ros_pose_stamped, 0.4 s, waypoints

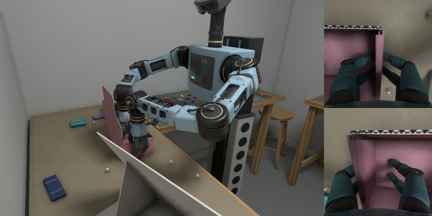R 471 -96 24, 2 -15 -99, -8 99 -15, 45, tips 19 -28 131, 19 33 132, -19 33 132, -19 -28 131. L 456 97 35, 0 0 -100, -8 100 0, 5, tips 18 12 127, 19 -9 127, -19 -9 127, -19 11 128. Base. Camera 659 822 521, -36 -86 -37, -92 39 1
right_pose: {position: {x: 0.4707, y: -0.0962, z: 0.0242}, orientation: {x: -0.041, y: 0.996, z: -0.075, w: 0.005}}
right_gripper: {position: 0.0450}
right_thumb: {thumb_x: 0.0187, thumb_y: -0.0283, thumb_z: 0.1312}
right_index: {index_x: 0.0186, index_y: 0.0329, index_z: 0.1323}
right_middle: {middle_x: -0.0186, middle_y: 0.0328, middle_z: 0.1323}
right_ring: {ring_x: -0.0186, ring_y: -0.0282, ring_z: 0.1314}
left_pose: {position: {x: 0.4556, y: 0.0971, z: 0.0346}, orientation: {x: -0.038, y: 0.999, z: -0.001, w: 0.001}}
left_gripper: {position: 0.0049}
left_thumb: {thumb_x: 0.0185, thumb_y: 0.0120, thumb_z: 0.1275}
left_index: {index_x: 0.0186, index_y: -0.0091, index_z: 0.1266}
left_middle: {middle_x: -0.0186, middle_y: -0.0094, middle_z: 0.1270}
left_ring: {ring_x: -0.0186, ring_y: 0.0111, ring_z: 0.1278}
base: {forward: 0.0000, left: 0.0000, turn_left: 0.000}

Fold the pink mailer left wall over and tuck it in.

right_pose: {position: {x: 0.4688, y: -0.0990, z: 0.0145}, orientation: {x: -0.037, y: 0.995, z: -0.088, w: 0.003}}
right_gripper: {position: 0.0461}
right_index: {index_x: 0.0186, index_y: 0.0337, index_z: 0.1320}
right_middle: {middle_x: -0.0186, middle_y: 0.0289, middle_z: 0.1311}
right_ring: {ring_x: -0.0186, ring_y: -0.0285, ring_z: 0.1313}
left_pose: {position: {x: 0.4544, y: 0.0973, z: 0.0351}, orientation: {x: -0.037, y: 0.999, z: -0.002, w: 0.000}}
left_gripper: {position: 0.0000}
left_thumb: {thumb_x: 0.0185, thumb_y: -0.0008, thumb_z: 0.1223}
left_index: {index_x: 0.0186, index_y: 0.0068, index_z: 0.1187}
left_middle: {middle_x: -0.0186, middle_y: 0.0085, middle_z: 0.1182}
left_ring: {ring_x: -0.0186, ring_y: -0.0124, ring_z: 0.1157}
base: {forward: 0.0000, left: -0.0002, turn_left: -0.001}
